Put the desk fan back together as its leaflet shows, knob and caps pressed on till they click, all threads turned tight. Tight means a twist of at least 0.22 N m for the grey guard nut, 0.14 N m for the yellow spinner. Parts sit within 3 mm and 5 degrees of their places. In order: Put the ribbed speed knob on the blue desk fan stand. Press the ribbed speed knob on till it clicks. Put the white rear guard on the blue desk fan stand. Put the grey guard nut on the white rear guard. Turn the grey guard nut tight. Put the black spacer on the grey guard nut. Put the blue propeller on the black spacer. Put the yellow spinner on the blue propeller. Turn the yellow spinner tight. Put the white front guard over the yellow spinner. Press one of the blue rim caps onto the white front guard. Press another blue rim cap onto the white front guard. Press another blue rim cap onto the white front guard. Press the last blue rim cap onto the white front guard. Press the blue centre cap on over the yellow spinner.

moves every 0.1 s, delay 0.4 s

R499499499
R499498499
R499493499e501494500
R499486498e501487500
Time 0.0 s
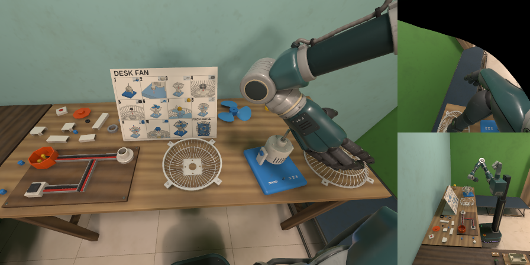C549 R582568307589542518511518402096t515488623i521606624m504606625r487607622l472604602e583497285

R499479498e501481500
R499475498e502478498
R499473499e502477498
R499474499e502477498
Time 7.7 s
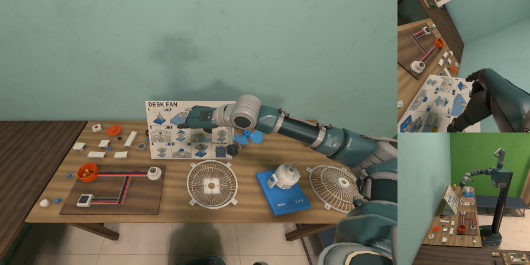C549 R498612351482587547402479501072t515488623i515605624m506543574r490540567l479539560e603580295

B525568534
B524566533
B523563531
B522557529
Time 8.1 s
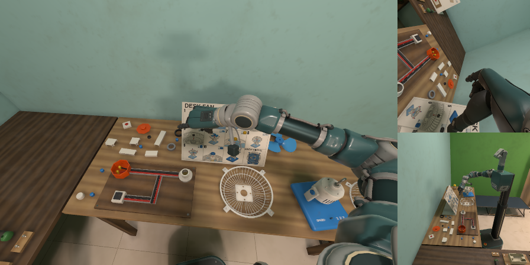C549 R499612351482587547402479501072t515488623i515605624m506543574r490540567l479539560e609580292

B520551525
B517543522
B514535517
B510525513
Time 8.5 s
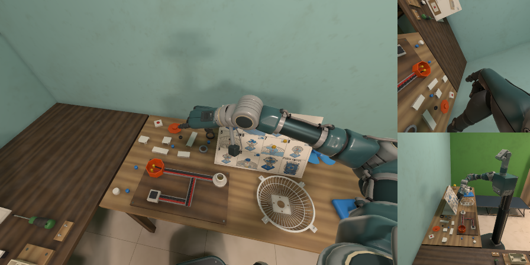C549 R499612351482587547402479502072t515488623i515605624m506543574r490540567l479539560e606579294

B506515507
hold
hold
hold
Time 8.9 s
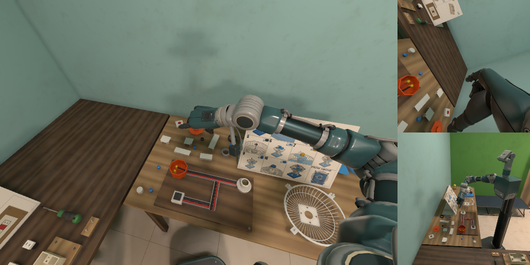C549 R500612351482587547402479502072t515488623i515605624m506543574r490540567l479539560e608579293

hold
hold
hold
hold
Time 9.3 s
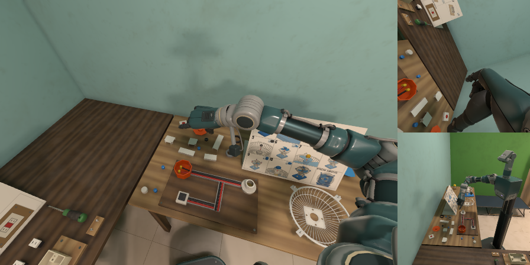C549 R499612351482587547402479502072t515488623i515605624m506543574r490540567l479539560e605579294

hold
R491500490t500501500i500495501
R482502481500502501500t500506501i500489501
R471508473498505503500t500511501i500485499
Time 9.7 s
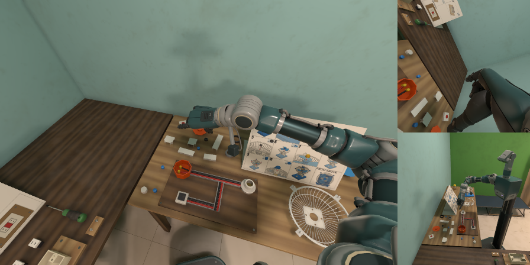C549 R499612351482587547402479501072t515488623i515605624m506543574r490540567l479539560e605579294

R466515470497508506500t500514500i500487493
R464524471495511510500t500513495i500487485
R465531474493513512500t500512489i501489485
R466537478492515514500t500512484i500497493
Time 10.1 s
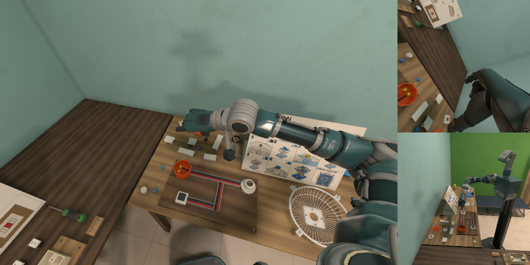C549 R493613345482587546403477505059t515494624i515593625m506543574r490540567l479539560e602583296

R467540481491516515500t500506490i501497497
R469543484490517515500t500505493
R470543487489517513500t499501500i500498499r500500499
R471542491484517511500t501508497i501492497m500500497r500500497l500501498
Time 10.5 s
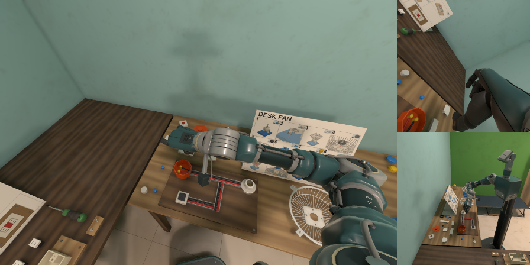C549 R477627334475588541412461528032t516514611i516579609m506543574r490540567l479539560e592603293

R473540494478515508500t500501500i500498499m500501500r500500499l501500500
R476537497474513505500t501500498i500502500m500500501r500500501
R478535498472511503500l500500501
R478534499471510501500
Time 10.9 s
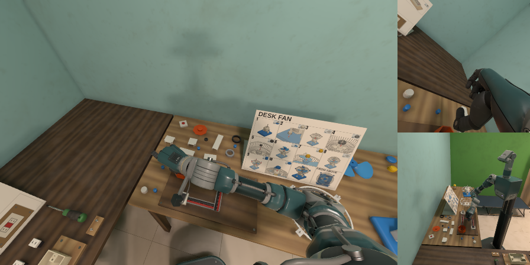C549 R467642330468589533427455552027t515517608i516574607m506543574r490540565l478539559e578625279

R477535499472509499500
R477534498477508498500
R479531497484507498500e471504504
R483525497491505498500
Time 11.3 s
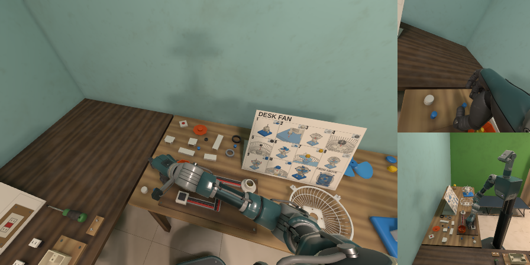C549 R456659328466594498441481579027t517518606i516576607m506543575r490540566l478539560e565631277

R488518497496504499500
R493509498
hold
R500500500
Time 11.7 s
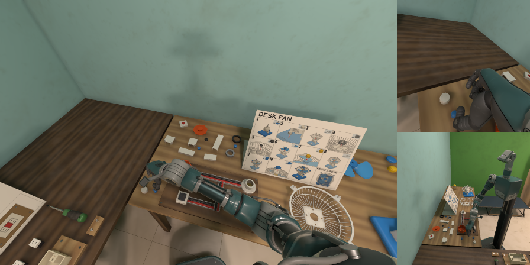C549 R449670326468593481447499585027t517518606i516576607m506543575r490540566l478539560e553633278

hold
hold
R492511495
R485522492500500499500
R484527490
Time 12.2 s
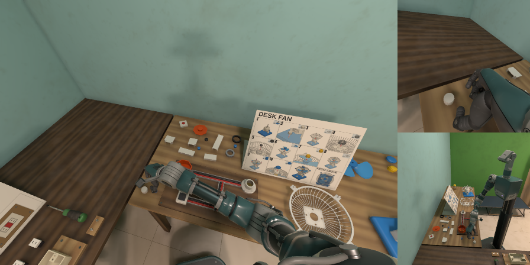C549 R448672326467593481449500586027t517518606i516576607m506543575r490540566l478539560e551634277

R489524493
R494521495
R498516497
R499508499
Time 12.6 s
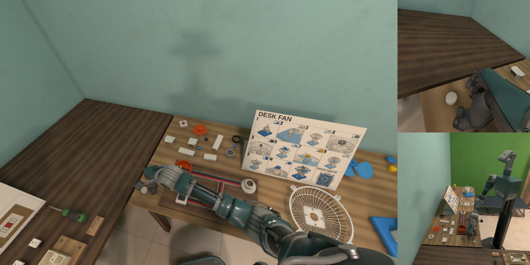C549 R444679324468593481449500586027t517518606i516576607m506543575r490540566l478539560e547635275

R500505499
hold
Rt499499501
Ri499500501
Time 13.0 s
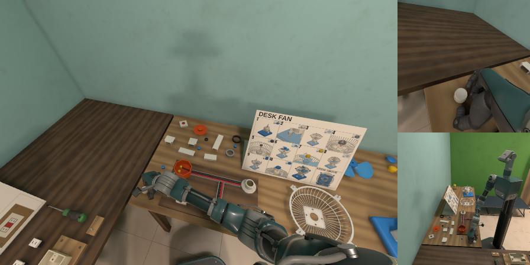C549 R442685323468593481449500586027t517518606i516576607m506543575r490540566l478539560e545636274

R499504498t499505500i500495500
R497502497
R496499495t500505500
R495496495t499500500i500500501
R496495495t500503499i501495499m500500498r500500498l501500499
Rt501509497i502490496m500500497r500500497l501500497
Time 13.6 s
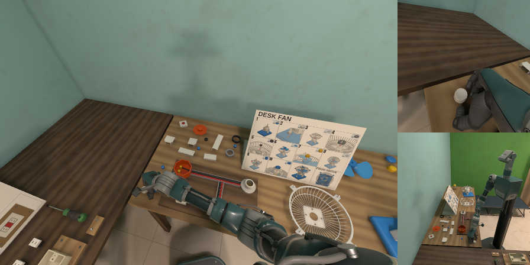C549 R441685324468593481449500586025t517519606i516574607m506543575r490540566l478539560e544636274

Rt501514496i502486494m500500497r500500497
Rt500498501i499501501m500500501r500500502l500500501
Rt500502500i500497500m500500501r500500501l500500501
Rt501507498i501492498m500500498r500501498l500501498
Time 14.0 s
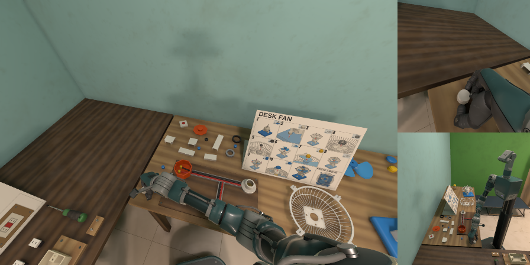C549 R440683322468593481449500586018t516523606i517569607m506543573r490540565l479539559e544636273

Rt501511497i502489496r500500497
Rm500500497r500500497
Rt501513495i503486494m500500497r500500497l500501498
Rt501509497i502490497m500500497l500501498
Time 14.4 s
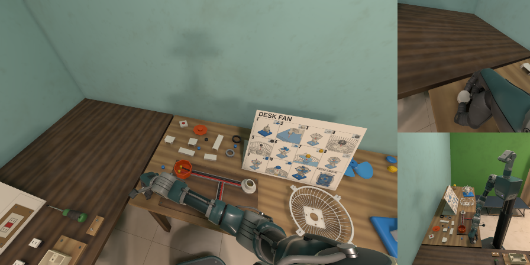C549 R440683322468593481449500586013t517526605i518565606m506543573r490540565l479539558e544636273

Rt500505498i501493498m500500497r500500497l500501498
Rt499506497m500500497r500501497l500501498
Rt500507497i501491496m500500497l500501498
R499500499t500510496i501489495l500500498
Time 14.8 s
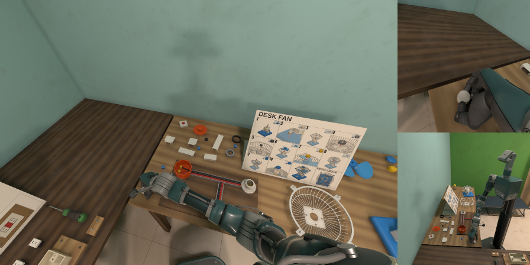C549 R440683322468593481449500586012t518527606i519565607m506543568r490540560l478541555e544636273

R499497499t500511495i501488494m500501498r499501499
R499492499t500512494i502487493
R500483497501501500500t500510495i502488494m500501499r500501499
R502476494502502500500t499506497i501492496m500501499r500501499
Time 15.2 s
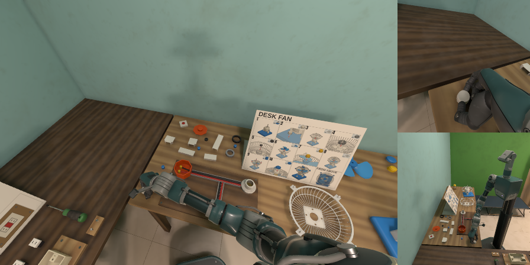C549 R440683322468593481449500586012t518527606i518565608m506543565r490541557l478542552e544636273

R507472491510506502500t499505498i501493497e510506484
R512472490518511503500e514510468
R516474489524514504500i502492496
R519475491524516505500t500507497i502491496
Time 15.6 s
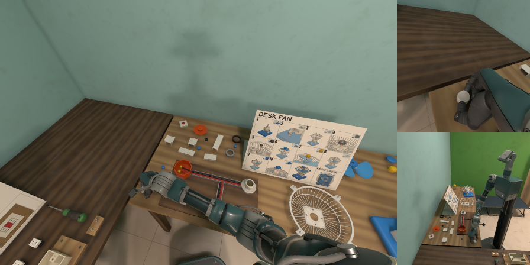C549 R441678321468593482450499587013t518527606i517565608m506545563r490542556l478542551e545637272

R525475494520518505500t500509496i502489495
R531473496513520504500t500510495i502488494
R537473499505521502500t500511495i502487493e505501467
R540474500499520501500t501513494i503486492e510499488
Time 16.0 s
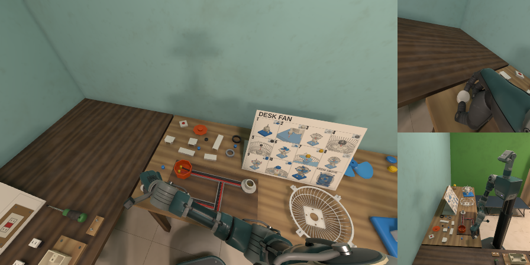C549 R446667319463592511464475590013t517528607i518565608m506545562r490543556l478542551e550641256

R539478501497517500500e515498501
R534484501497513501500e516498502
R526490500498509501500e513498498
R519495499498505501500
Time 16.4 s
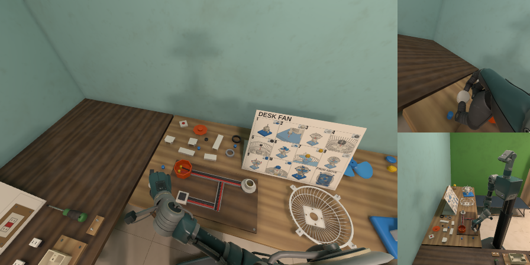C549 R462655320466588534494462592013t517528606i518565608m506545562r490543556l478542551e553642243

R510498499499503500500
R503499499
hold
hold
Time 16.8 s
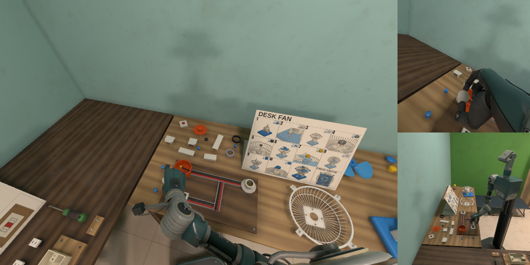C549 R473651320469588536507465593013t517528606i520565608m506545562r490543556l478542551e558641243

hold
hold
hold
R499500498
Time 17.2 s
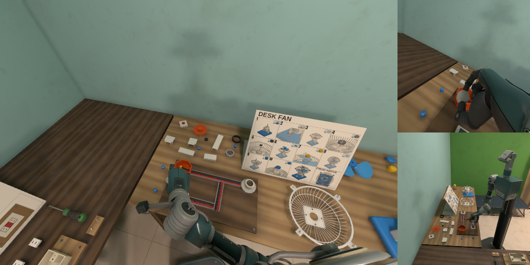C549 R475650320470588536509465593013t517528606i520565608m506545562r490543556l478542551e559641242

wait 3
B499498499
B497494496
B494487492
B490479487
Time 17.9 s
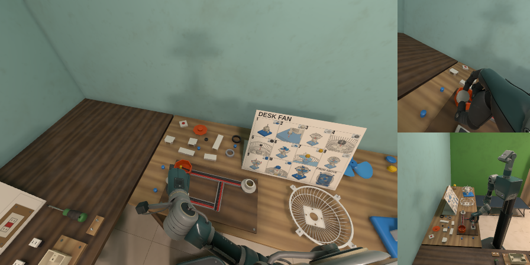C549 R475650320470588536509465593013t517528606i520565608m506545562r490543556l478542551e559641242

B486471482
B482465477
B480459474
B477454471
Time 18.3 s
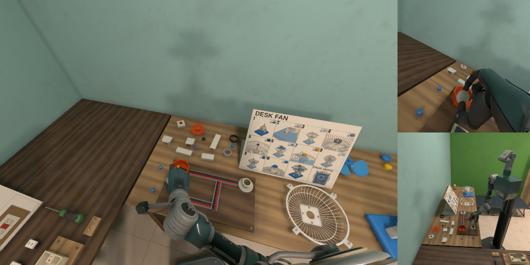C549 R475650320470589536509465593013t517528606i520565608m506545562r490543556l478542551e560641242

B475450468
B472446465
B471443463
B470440461
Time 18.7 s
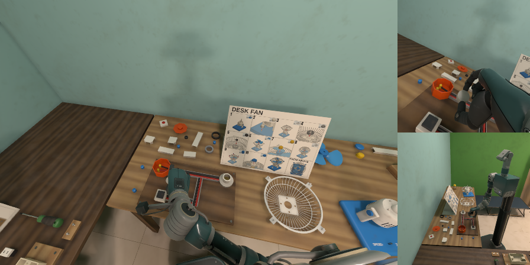C549 R475650320470588536509465593013t517528606i520565608m506545562r490543556l478542551e559641242

B469439460
B469439460
B469440461
Rt502512495 B470441462
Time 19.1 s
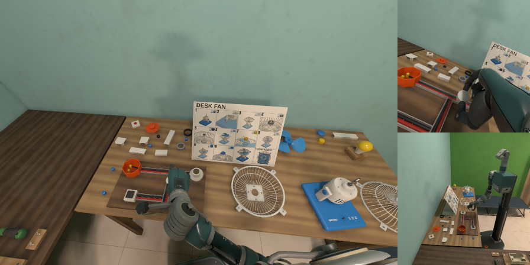C549 R475650320470588536509465593013t517528606i520565608m506545562r490543556l478542551e555641243

B471443463
B472446465
B474450467
B477454470
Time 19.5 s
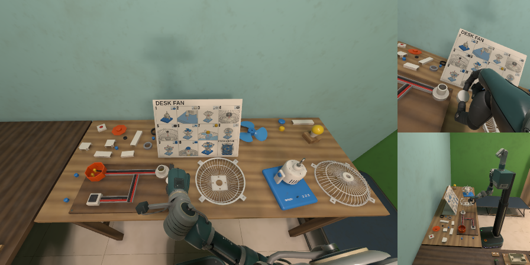C549 R474650320470588536509465593013t518528606i520565608m506545562r490543556l478542551e558641242

B480459474
R498500500 B483465478
B486472482
B490479486
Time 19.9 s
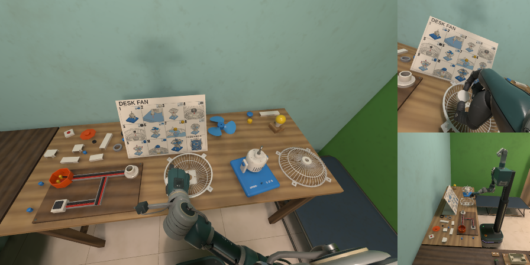C549 R474650320470588536509465593013t519528607i520565608m506545562r490543556l478542551e558641242

B493486491
hold
hold
hold
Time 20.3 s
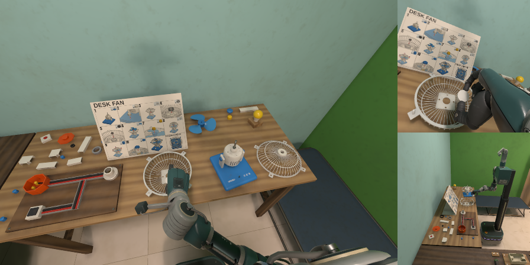C549 R474650320470588536509465593013t519528607i520565608m506545562r490543556l478542551e557641242

hold
hold
hold
hold
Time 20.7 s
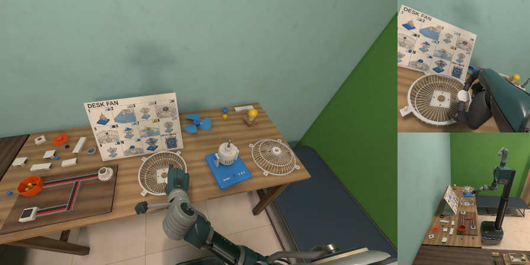C549 R474650320470588536509465593013t519528607i520565608m506545562r490543556l478542551e558641242

hold
R511503498
R525506496500501500500
R540510494499504500500
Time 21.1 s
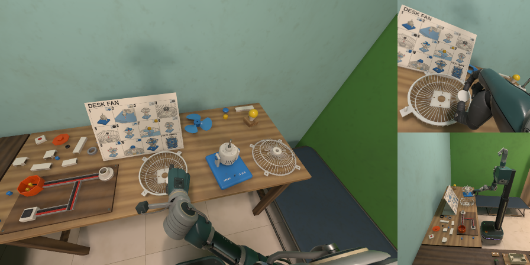C549 R474650320470588536509465593013t519528607i520565608m506545562r490543556l478542551e558641242

R548511493499507500500e539487482
R553513493499510498500e537485480
R554514494499513496500e530485479
R554514497499515495500e522487479
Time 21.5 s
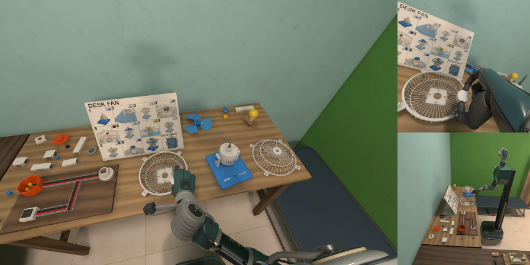C549 R484653319471589536511466593013t519528607i520565608m506545562r490543556l478542551e567639238

R554514500499516495500e519487482
R555514504496516499500e521486488
R555514508492514504500e526483495
R556513515488512510500e533480504
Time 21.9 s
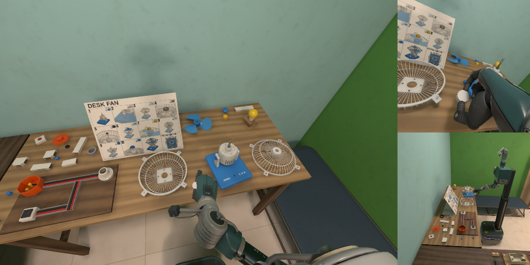C549 R509659317482590539527467590013t519528607i520565608m506545562r490543556l478542551e579633230

R554512521486510514500e536476512
R546509525487508514500e533477518
R537507526489506512500
R525504523494505507500
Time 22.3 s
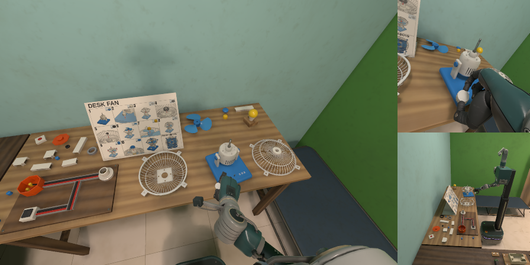C549 R529664320483593533544478587013t519528607i520565607m506545562r490543556l478542551e590626228

R517502517497503503500
R507501508499502501500
R503499503
R499500499
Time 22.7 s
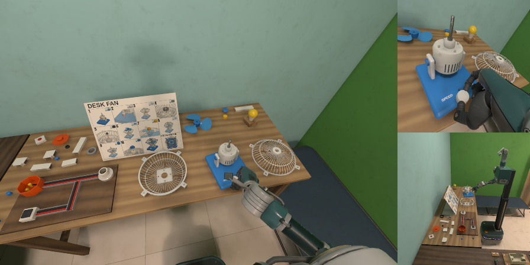C549 R544668330469593521554499584013t519528607i520565607m506545562r490543556l478542551e600619235

hold
hold
hold
R495506507
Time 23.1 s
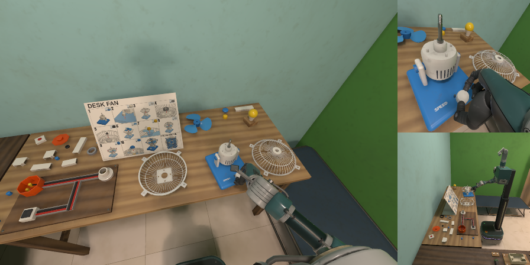C549 R546668332468593521555500583013t519528607i520565607m506545562r490543556l478542551e600619236

R491511514
R492513513
R496511507
R499507501
hold
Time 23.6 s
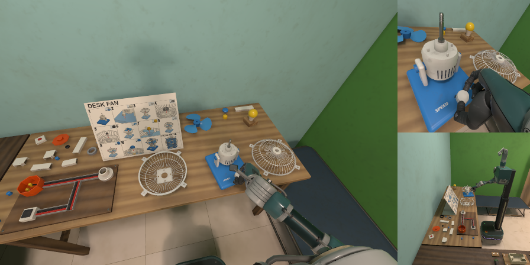C549 R544671336468593521555500583013t519528607i520565607m506545562r490543556l478542551e598621238

hold
hold
hold
hold
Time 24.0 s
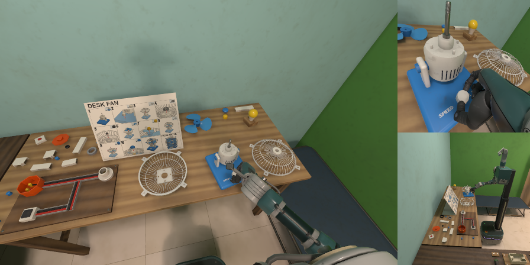C549 R544673337468593521555500583013t519528607i520565607m506545562r490543556l478542551e596623239

R499501500
R499502500
R499503500
R500503500
R500505500500500499500
R500505499e502498502
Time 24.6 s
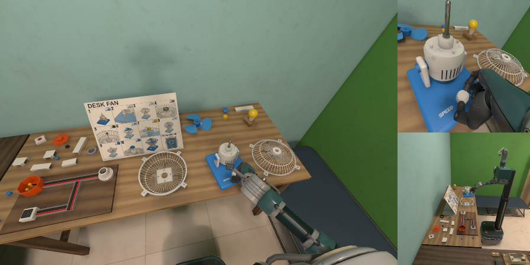C549 R544674337469593521555500583013t519528607i520565607m506545562r490543556l478542551e596623239

R499503499e503498502
Rt499513495e503498501
hold
hold
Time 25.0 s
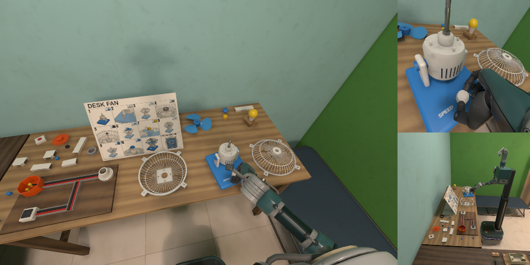C549 R544676337469593521555500583013t519528607i520565607m506545562r490543556l478542551e595623239

Rt500508496i500489495
Rt500504498i499493497
R499499499
hold
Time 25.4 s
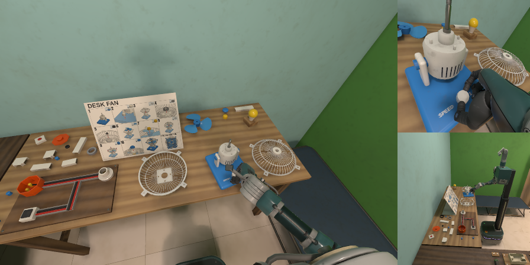C549 R544676337469593521555500583013t518528607i520565607m506545562r490543556l478542551e596623240

hold
R499502499
R499505499
R499507499
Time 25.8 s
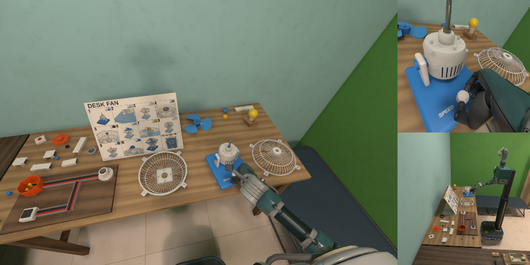C549 R544676337469593521555500583013t518527607i518565607m506545562r490543556l478542551e596623240

R500508498t498505497i501492496
R500510498t498507497i501491496
R500511499t499508497i502489496
Rt498510496i502488495
